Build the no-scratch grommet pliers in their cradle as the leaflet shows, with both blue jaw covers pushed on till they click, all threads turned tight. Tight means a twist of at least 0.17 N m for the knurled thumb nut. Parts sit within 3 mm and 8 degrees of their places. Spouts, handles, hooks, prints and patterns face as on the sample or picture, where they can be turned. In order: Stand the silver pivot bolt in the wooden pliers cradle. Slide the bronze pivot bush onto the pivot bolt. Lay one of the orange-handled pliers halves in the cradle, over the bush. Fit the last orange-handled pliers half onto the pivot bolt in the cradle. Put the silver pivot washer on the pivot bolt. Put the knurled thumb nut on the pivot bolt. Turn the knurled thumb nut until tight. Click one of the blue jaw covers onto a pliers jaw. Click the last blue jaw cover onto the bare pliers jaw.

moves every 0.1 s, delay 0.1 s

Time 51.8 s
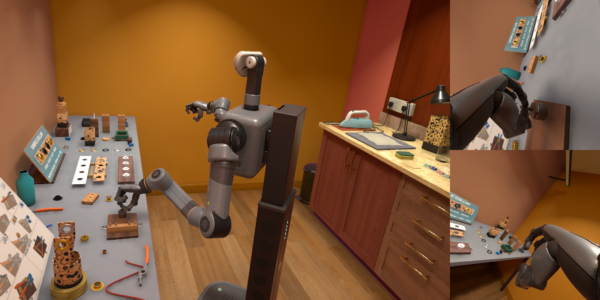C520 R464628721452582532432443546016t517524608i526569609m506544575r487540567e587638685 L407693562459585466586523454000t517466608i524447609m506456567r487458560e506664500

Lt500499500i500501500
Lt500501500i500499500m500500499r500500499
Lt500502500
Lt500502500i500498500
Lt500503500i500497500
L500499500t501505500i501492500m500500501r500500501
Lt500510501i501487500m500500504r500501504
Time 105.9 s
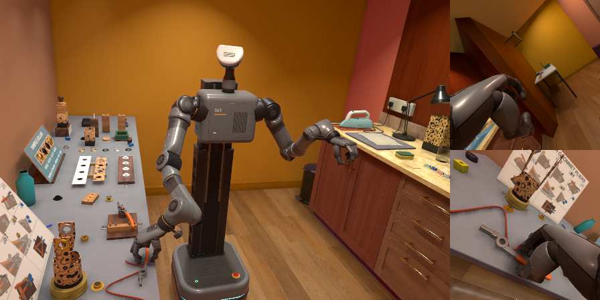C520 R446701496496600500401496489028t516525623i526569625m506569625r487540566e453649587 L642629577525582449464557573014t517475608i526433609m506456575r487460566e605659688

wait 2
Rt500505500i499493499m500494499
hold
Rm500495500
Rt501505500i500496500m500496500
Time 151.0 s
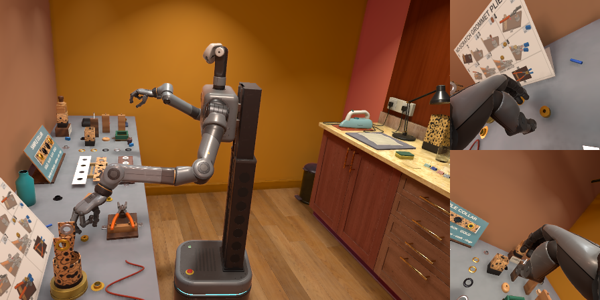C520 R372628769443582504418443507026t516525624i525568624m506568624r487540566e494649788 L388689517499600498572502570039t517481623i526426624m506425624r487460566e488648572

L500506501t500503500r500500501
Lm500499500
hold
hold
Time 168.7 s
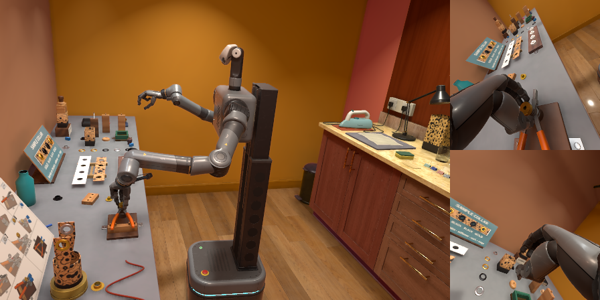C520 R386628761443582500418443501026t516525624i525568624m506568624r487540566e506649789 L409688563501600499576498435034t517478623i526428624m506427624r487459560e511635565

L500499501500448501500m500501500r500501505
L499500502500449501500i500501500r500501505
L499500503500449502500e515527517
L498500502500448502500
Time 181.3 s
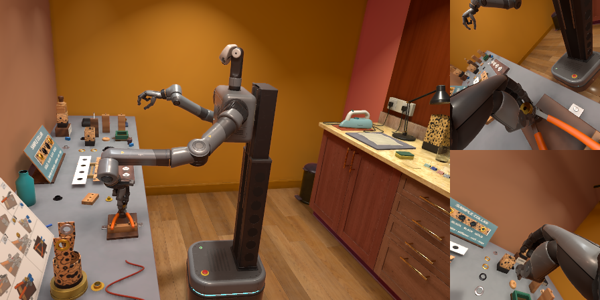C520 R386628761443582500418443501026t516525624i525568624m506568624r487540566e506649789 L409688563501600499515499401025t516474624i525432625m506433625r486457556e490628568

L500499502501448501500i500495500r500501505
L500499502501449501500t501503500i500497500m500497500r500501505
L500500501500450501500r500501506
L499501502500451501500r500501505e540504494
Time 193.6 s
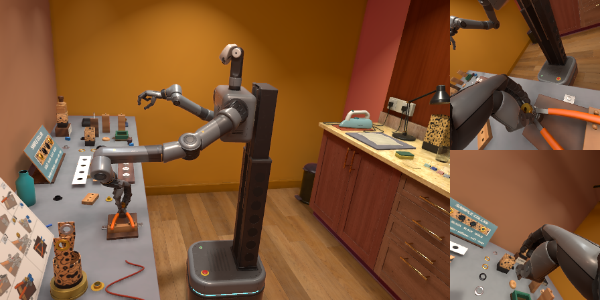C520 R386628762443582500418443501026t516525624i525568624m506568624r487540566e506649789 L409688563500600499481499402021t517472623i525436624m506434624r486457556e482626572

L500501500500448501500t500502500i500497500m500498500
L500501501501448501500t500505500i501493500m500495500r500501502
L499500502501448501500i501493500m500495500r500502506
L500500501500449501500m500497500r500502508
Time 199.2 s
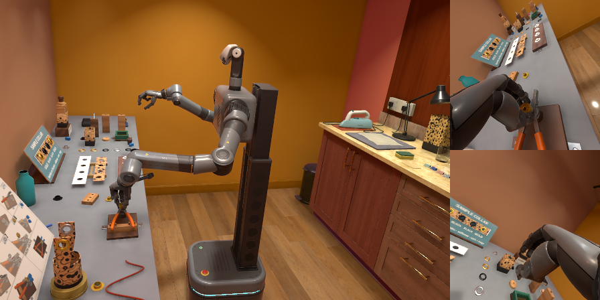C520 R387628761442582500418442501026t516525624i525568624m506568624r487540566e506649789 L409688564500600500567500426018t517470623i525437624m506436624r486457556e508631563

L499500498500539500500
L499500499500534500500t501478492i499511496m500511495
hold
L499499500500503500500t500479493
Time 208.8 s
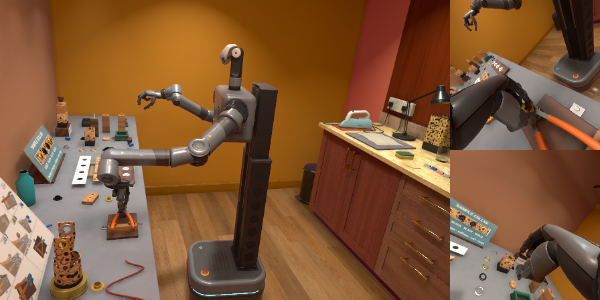C520 R386628761443582500418443501026t516525624i525568624m506568624r487540566e506649789 L409688563499600500496500400022t521473623i526431625m506437624r487459559e484626571

Lt497510500i501492500m500487500r500500504
Lt496508500i501495500m500486500r500501506
Lm500491501r500500506
R500500501 L499500500m500498501r500500504
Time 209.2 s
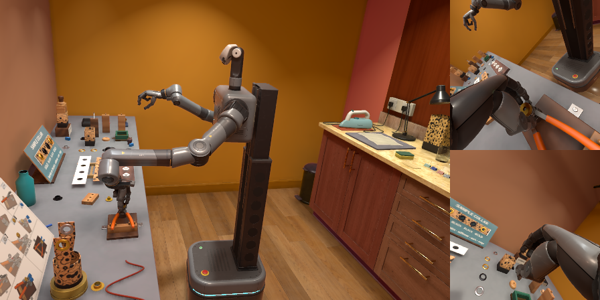C520 R386628761442582500418442501026t516525624i525568624m506568624r487540566e506649789 L409688563500600500496500400041t518481623i526425625m506423624r487460564e484627571

hold
L499500501m500502500r500500501
R501500500 Lr500500501
L500498500
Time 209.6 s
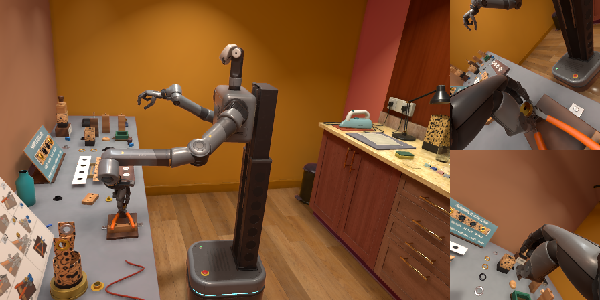C520 R386628761443582500418443501026t516525624i525568624m506568624r487540566e506649789 L409688563500600500496500400041t517482623i526425625m506424624r487460566e484627571

L500490500
L500479500
L500466500
R500500499 L499455500500498500500
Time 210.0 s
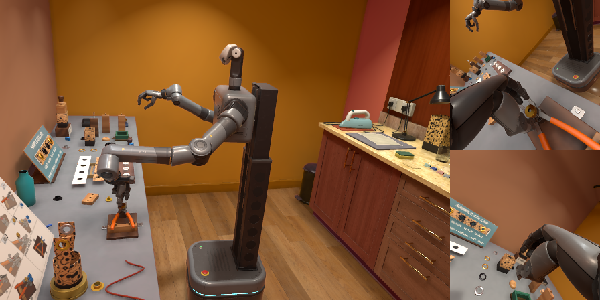C520 R386628761442582500418442501026t516525624i525568624m506568624r487540566e507649789 L409679563499600500496500400041t517482623i526425625m506425624r487460567e485624569

L495449501501494501500e505483489
L489450503502489502500e504482490
L485458504502485503500e503488493
L482468506502483504500
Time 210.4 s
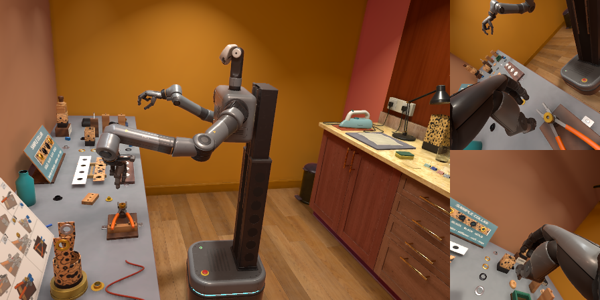C520 R386628761443582500418443501026t516525624i525568624m506568624r487540566e506649789 L404659564496600501511501401041t517482623i526425625m506425624r487460567e488618565

L481479506501482504500
L480487506501482504500
L481492506501482505500
L481496506501481505500
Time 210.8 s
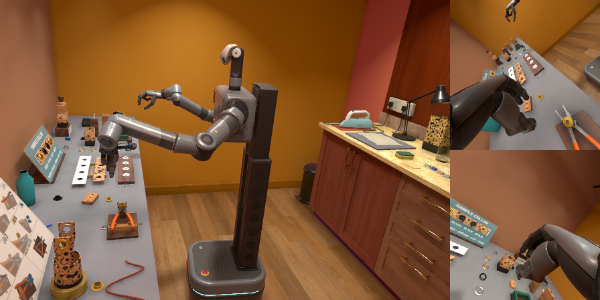C520 R386628761442582500418442501026t516525624i525568624m506568624r487540566e506649789 L395652566490600500537504407041t517482623i526425625m506425624r487460567e490618564

L481499506500481505500
L481500506500482505500
L481500506500482505500
L481500507499482505500
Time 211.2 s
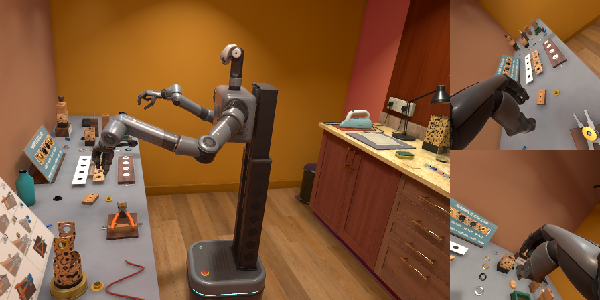C520 R386628761442582500418442501026t516525624i525568624m506568624r487540566e506649789 L387651568484599496561507421041t517482623i526425625m506425624r487460567e492621564

L481500507498482505500
L481500507498482505500
L481500507498482505500
L481500507498482504500
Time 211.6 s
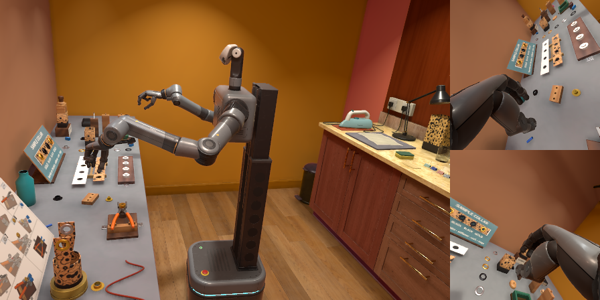C520 R386628761442582500418442501026t516525624i525568624m506568624r487540566e506649789 L378651570479597488580510441041t517482623i526425625m506425624r487460567e492623565

L484500505498485504500
L489500504499490503500
L494500503499495502500
L498500501499498501500
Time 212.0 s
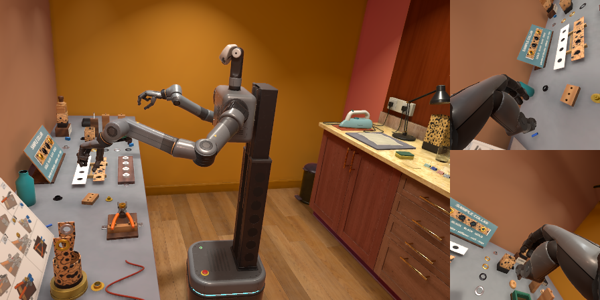C520 R386628761443582500418443501026t516525624i525568624m506568624r487540566e506649789 L372651572478596483588512455041t517482623i526425625m506425624r487460567e490625566

hold
hold
hold
Lt499503501i500496501m500504498
Lt499512502i501486502m500519488
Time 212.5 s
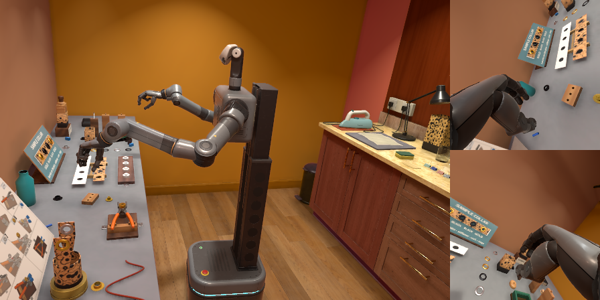C520 R386628761442582500418442501026t516525624i525568624m506568624r487540566e506649789 L372651572478596483588512455042t517483624i526424625m506425624r487460567e490625566

Lt500523500i502479501m500527472
Lt500526498i502476498m500525457
Lt501520497i502483497m500514468
Lt500510498m500504480
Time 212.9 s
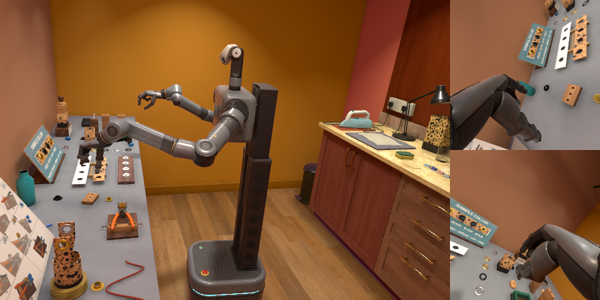C520 R386628761442582500418442501026t516525624i525568624m506568624r487540566e506649789 L372651572478596483588512455067t517509623i529397625m506456583r487460567e490625566

Lm500501492
hold
Lt500501500 B500500499
B504500495
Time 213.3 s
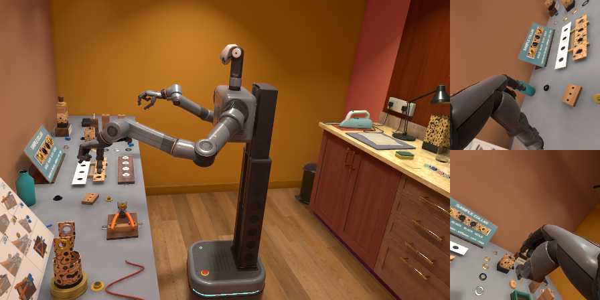C520 R386628761442582500418442501026t516525624i525568624m506568624r487540566e506649789 L372651572478596482588512455070t517512622i529395624m506457575r487460567e490625566

B511500486
B519500475
R497502501 L496502501 B526499463
R497502502 B533498453
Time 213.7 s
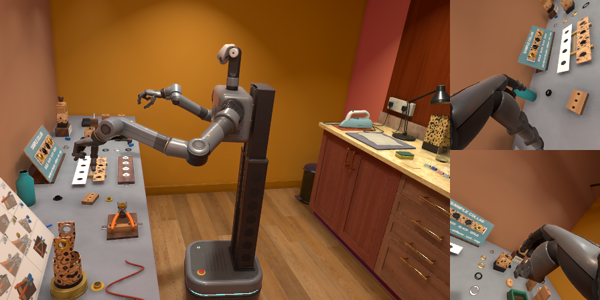C520 R384628768442582504419442506026t516525624i525568624m506568624r487540566e505649789 L359651580477596484586513450071t517513622i529395624m506457575r487460567e476625568

L498500503 B539498446
R500501502 B545497441
B550497434
R499500501 B555496428
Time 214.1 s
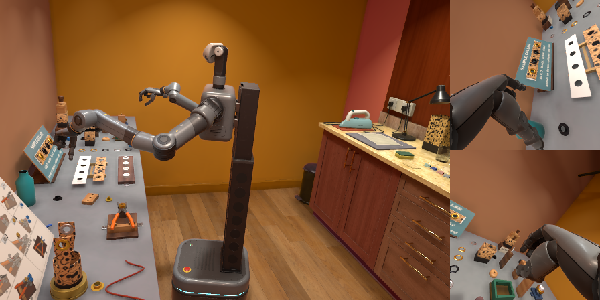C520 R383628792444582514421442520026t516525624i525568624m506568624r487540566e505649791 L324651611474596488575512435071t517513622i529395624m506457575r487460567e437625578

L498501502 B558495425
B561495421
R501501502 B563495421
B563495421
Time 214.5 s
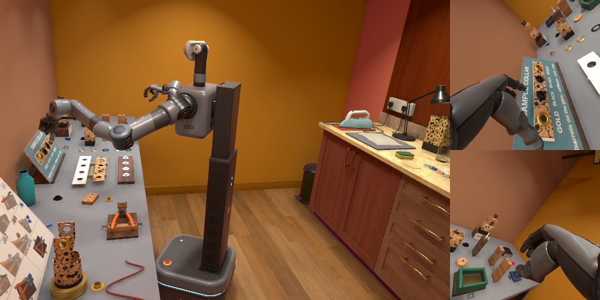C520 R385628823449582526428442538026t516525624i525568624m506568624r487540566e505649793 L286651661472596495558512420071t517513622i529395624m506457575r487460567e388625602

B563494420
B561494422
B559495428
B556496434
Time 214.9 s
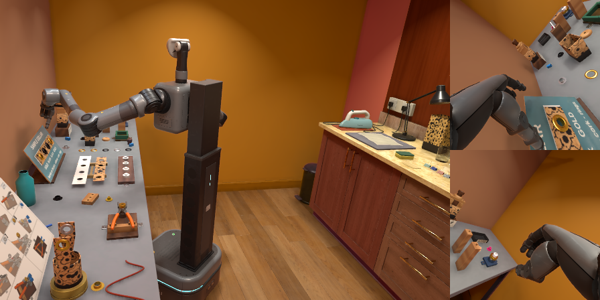C520 R396628853457582538439443555026t516525624i525568624m506568624r487540566e505649795 L261652720472596501537512408071t517513622i529395624m506457575r487460567e346625638

B552496437
R500499499 L501499498 B547496441
B541497449
B535497459
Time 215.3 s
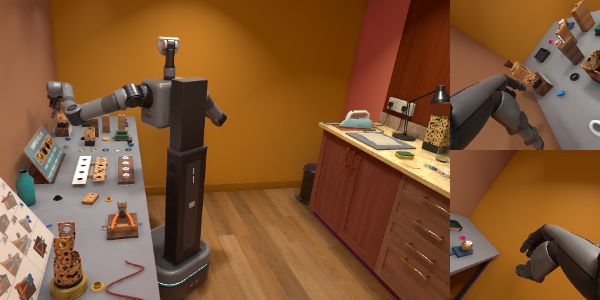C520 R409628874465582545450443565026t516525624i525568624m506568624r487540566e505649797 L251652769473596506519512403071t517513622i529395624m506457575r487460567e320625672

R501499498 B529498467
L501499497 B521498475
R500499498 L500499497 B513499486
R500498498 L500498496 B506499494
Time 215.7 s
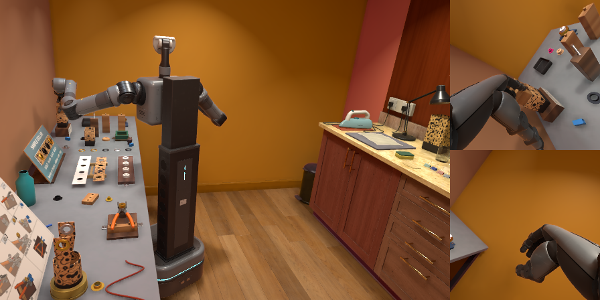C520 R415629884469582548456443569026t516525624i525568624m506568624r487540566e504649798 L249652791473596508511512401071t517513622i529395624m506457575r487460567e310625689

hold
hold
R500500499
hold
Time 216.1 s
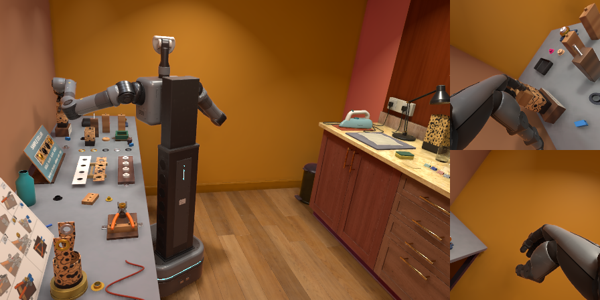C520 R415628883468582548456442569026t516525624i525568624m506568624r487540566e504649798 L249651790473596509511512401071t517513622i529395624m506457575r487460567e310625689

hold
hold
hold
hold
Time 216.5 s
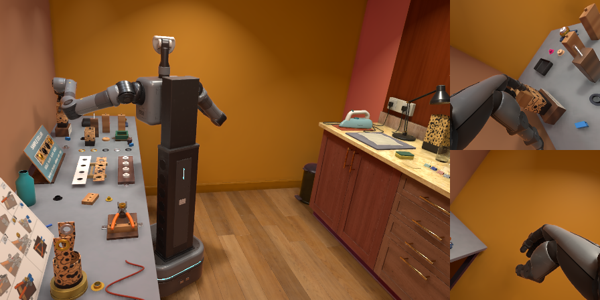C520 R415628883469582548456442569026t516525624i525568624m506568624r487540566e504649798 L249651791473596509511512401071t517513622i529395624m506457575r487460567e309625689

L500500500
Lt500496501i500502500 B500500500
L500507499t500491502i499507501
L500515498t500486502i499512501
L499527497t500488501i499515501
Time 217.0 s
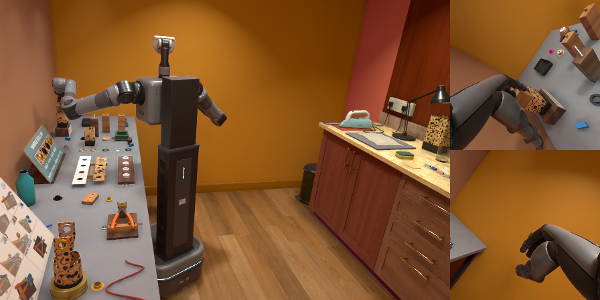C520 R415628883469582548456442569026t516525624i525568624m506568624r487540566e504649798 L249653791473596509511512401064t517508623i528400625m506457575r487460567e310626689

L499536497t500492500i499513500
L499543497i499512500
L498547496i499511500
L499548496t500498498i499512500
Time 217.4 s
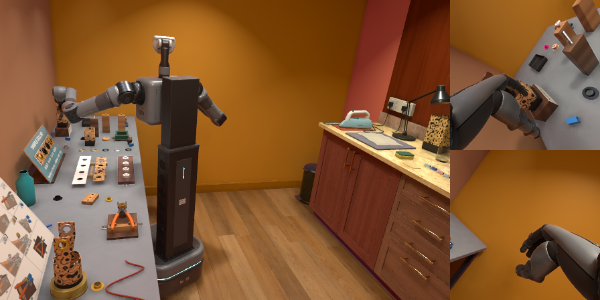C520 R415628883469582548456442569026t516525624i525568624m506568624r487540566e504649798 L249669789473596509511512401044t517496625i527416625m506457575r487460567e313632688

L499547496t500492500i499512500
L499538497t500489500i500505500
L500527498500499500500t500489500i500505500
L500515499t500491500i500503500
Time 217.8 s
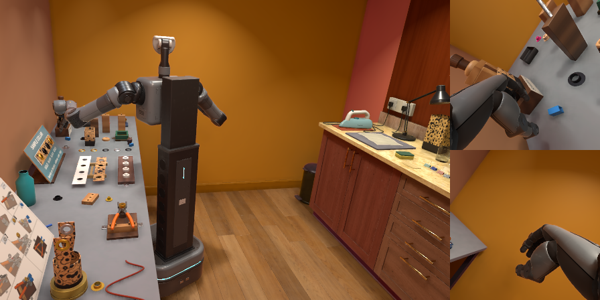C520 R415628883469582548456443569026t516525624i525568624m506568624r487540566e504649798 L248688788474596509511512401030t517489624i526428625m506457575r487460567e316637690

L501509500500500500500t500491500
Lt499500500i500503500
L500501500t500489498i499513497m500500498r500500498
Lt500497500i500501500m500499500r500501500
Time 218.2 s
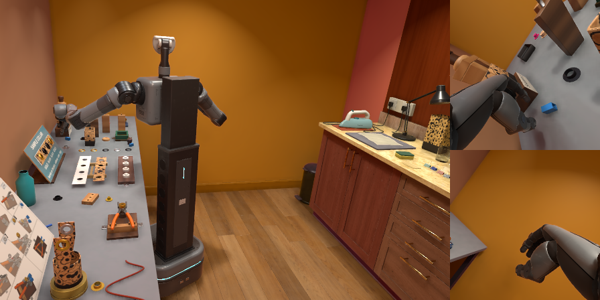C520 R415628883469582548456442569026t516525624i525568624m506568624r487540566e504649798 L249691788474596509511512401020t517481624i525431625m506457575r487460567e317638690

Lt500495500i500497500r500500501
Lm500500501r500500501
L500500500
hold
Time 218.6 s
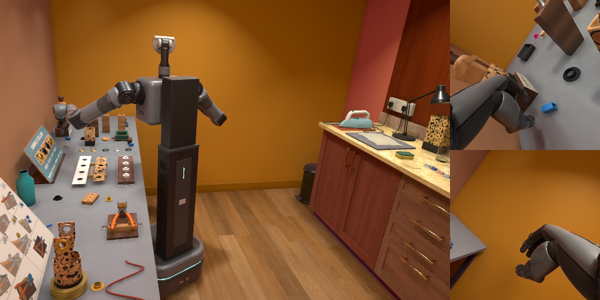C520 R415628883469582548456442569026t516525624i525568624m506568624r487540566e504649798 L249691788474596509511512401016t517476624i525432625m506456575r487460567e316638690

hold
L504503500
L508507501
L510511501500499500500
L509513501
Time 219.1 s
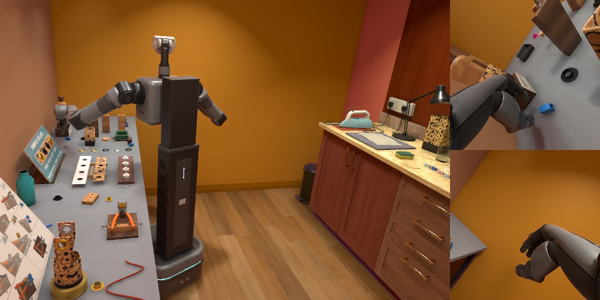C520 R415628883469582548456442569026t516525624i525568624m506568624r487540566e504649798 L251693788473596509512512401015t517476624i525432625m506456575r487460567e318640690

L506514500
L502513500
L500512500
L500511500
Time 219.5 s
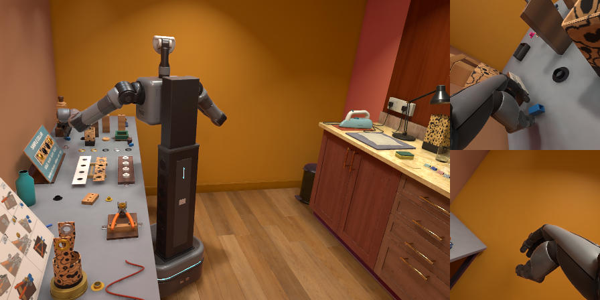C520 R415628883469582548456442569026t516525624i525568624m506568624r487540566e504649798 L253699788473596509512512402015t517476624i525432625m506456575r487460567e319642691

hold
L500502500
hold
hold
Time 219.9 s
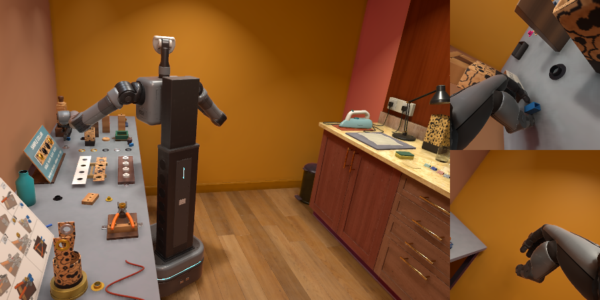C520 R415628883469582548456442569026t516525624i525568624m506568624r487540566e504649798 L253701788473596509512512402015t517476624i525432625m506456575r487460567e319643691

Lt500494500i499504500
hold
hold
Lt501495500i500504500
Lt501495500i500504500
